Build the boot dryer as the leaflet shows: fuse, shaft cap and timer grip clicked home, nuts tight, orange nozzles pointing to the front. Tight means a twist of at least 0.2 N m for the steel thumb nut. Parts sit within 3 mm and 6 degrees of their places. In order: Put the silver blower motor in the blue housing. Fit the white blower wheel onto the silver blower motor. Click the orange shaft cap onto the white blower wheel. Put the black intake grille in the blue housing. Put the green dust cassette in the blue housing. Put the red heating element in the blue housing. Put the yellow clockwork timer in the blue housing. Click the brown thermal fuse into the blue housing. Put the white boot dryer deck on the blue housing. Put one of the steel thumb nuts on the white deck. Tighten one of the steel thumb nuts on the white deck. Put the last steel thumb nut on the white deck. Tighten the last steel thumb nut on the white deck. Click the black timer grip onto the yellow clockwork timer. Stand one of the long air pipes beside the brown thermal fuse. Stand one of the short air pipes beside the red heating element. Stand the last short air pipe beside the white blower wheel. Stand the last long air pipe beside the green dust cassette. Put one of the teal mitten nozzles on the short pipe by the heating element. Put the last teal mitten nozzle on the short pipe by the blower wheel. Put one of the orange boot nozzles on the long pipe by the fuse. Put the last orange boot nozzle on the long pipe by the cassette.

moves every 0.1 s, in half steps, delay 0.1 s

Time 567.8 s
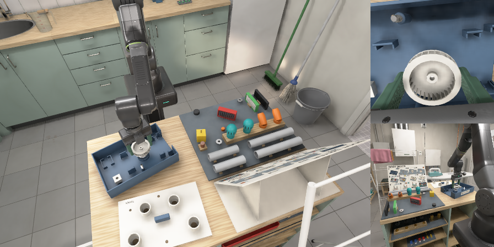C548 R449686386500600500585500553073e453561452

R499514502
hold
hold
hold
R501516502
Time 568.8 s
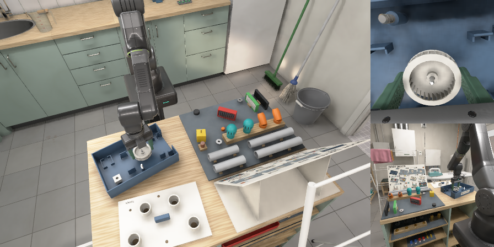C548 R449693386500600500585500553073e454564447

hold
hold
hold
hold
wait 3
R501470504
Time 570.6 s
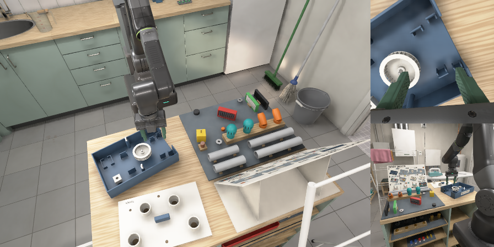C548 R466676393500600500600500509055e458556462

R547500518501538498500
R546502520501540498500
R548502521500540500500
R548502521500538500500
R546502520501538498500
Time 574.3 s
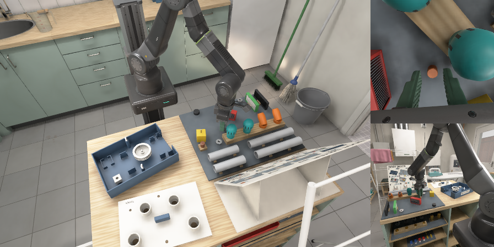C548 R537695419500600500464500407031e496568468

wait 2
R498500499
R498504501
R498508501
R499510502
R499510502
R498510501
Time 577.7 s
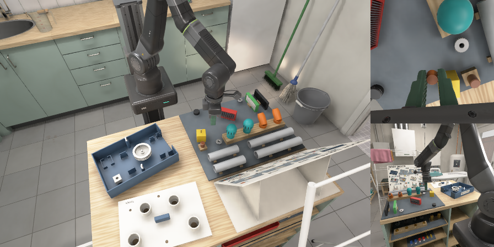C548 R523680414500600500503500400015e483559471

R451492483500464500500
R451492483500464500500
R452494486500462500500
R452496486500462500500
R453498484498462499500
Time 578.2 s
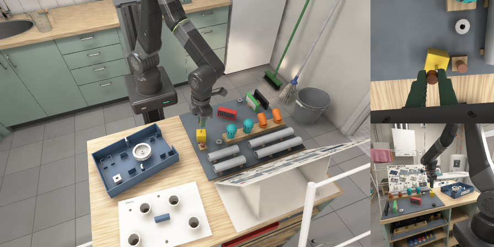C548 R511677410500600500537500407015e476557470

R453498484498462501500
R453496484499462502500
R453496484500464500500
R453498484500464500500
R453498484500462500500
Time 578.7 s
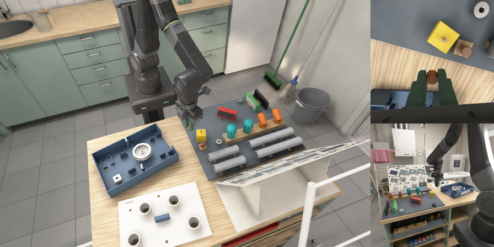C548 R498677405500600500567500426015e471556468

R455498484499462502500
R452496486499462502500
R452496486500462500500
R453498484500464500500
R453498484500464500500
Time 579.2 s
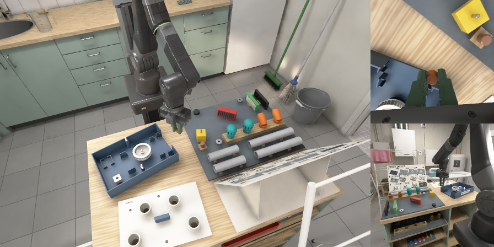C548 R486677400500600500589500454015e466556466

R455498484500462500500
R454496486499462502500
R452496486499462502500
R453498484500462500500
R453500484500462500500
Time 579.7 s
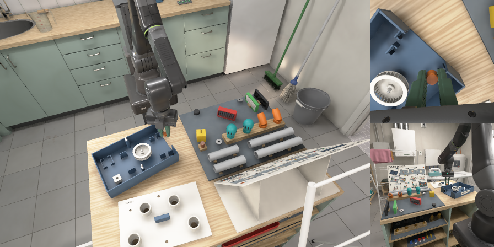C548 R473676395500600500599500487015e461556464

R455500484498464499500
R455500484498464501500
R452502486499462502500
R452504486500462500500
R455506484500462500500
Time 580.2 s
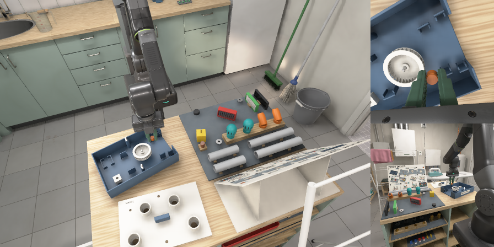C548 R461677391500600500598500522015e457557460

R458508485499464502500
R462512488499468502500
R471516492500478500500
R481520495500486500500
R490512497
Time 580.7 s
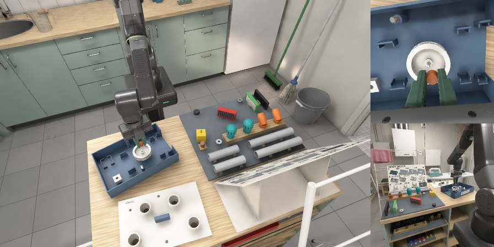C548 R450680387500600500587500550015e453559455

hold
R499498502498498499500
hold
R501498502500500500500
R501498502
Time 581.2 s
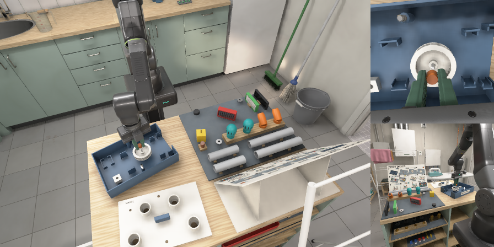C548 R449682386500600500585500553015e453559454

R499502502
R499514504
R501524504
R501524502
R500520500
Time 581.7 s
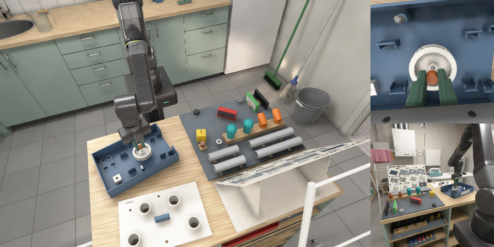C548 R449684386500600500585500553015e453560452

R499518502
R499516502
hold
hold
hold
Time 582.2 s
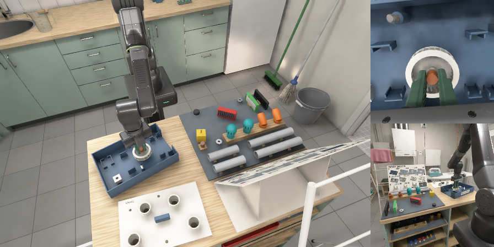C548 R449689386500600500585500553015e454562449

hold
hold
R501500502
hold
hold
R501498504
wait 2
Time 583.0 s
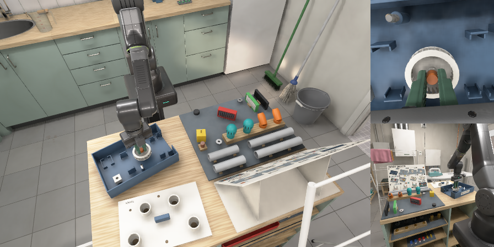C548 R449689386500600500585500553015e454562449

R499508502
R499516502
R501512502
hold
hold
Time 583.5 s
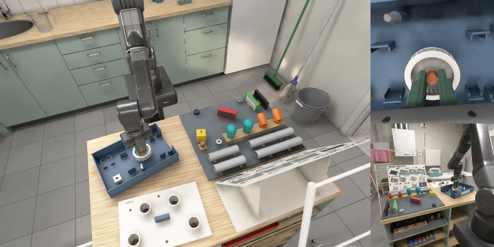C548 R449690386500600500585500553015e454563448

R501504504500500500511
R501500504
R501498504
hold
hold
hold
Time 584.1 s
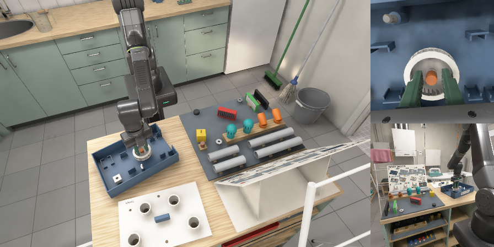C548 R449690386500600500585500553026e454563449

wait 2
R499476502
R505452505
R528440518500502500500
R557448533
R579468545500504500500
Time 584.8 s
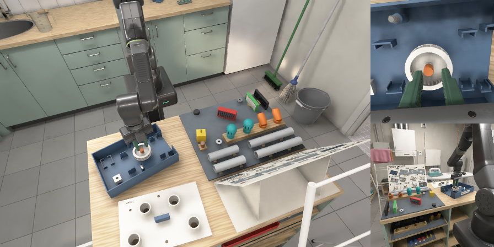C548 R452682388500600500585500552026e454559455

R590488552
R593498555501504498500
R595500556501506498500
R595500556
R596500554500504500500
